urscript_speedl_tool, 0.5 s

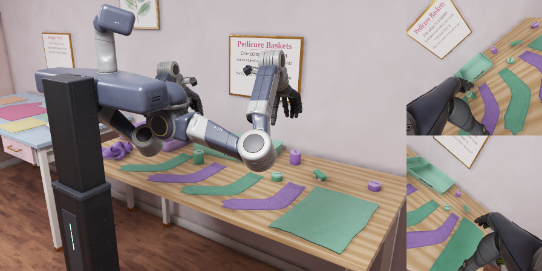R 261 359 1223, 0 100 0, 62 0 79, 96, tips 15 -12 123, 21 106 124, 4 106 125, -13 107 122, -28 104 102. L -56 421 1483, 0 100 0, -62 0 -79, 96, tips 15 12 123, 21 -106 124, 4 -106 125, -13 -107 122, -28 -104 102. Base. Camera 751, -1 32 95, 100 2 0

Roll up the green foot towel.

speedl(in_tool([-0.001, 0.000, 0.000, 0.00, 0.00, 0.00]), a=5) # right
rq_move(0) # right
set_thumb([0.000, 0.000, 0.000]) # right
set_index([0.000, 0.000, 0.000]) # right
set_middle([0.000, 0.000, 0.000]) # right
set_ring([0.000, 0.000, 0.000]) # right
set_little([0.000, 0.000, 0.000]) # right
speedl(in_tool([0.001, 0.000, 0.000, 0.00, 0.00, 0.00]), a=5) # left
rq_move(0) # left
set_thumb([0.000, 0.000, 0.000]) # left
set_index([0.000, 0.000, 0.000]) # left
set_middle([0.000, 0.000, 0.000]) # left
set_ring([0.000, 0.000, 0.000]) # left
set_little([0.000, 0.000, 0.000]) # left
set_base([-0.002, -0.145, -0.011])
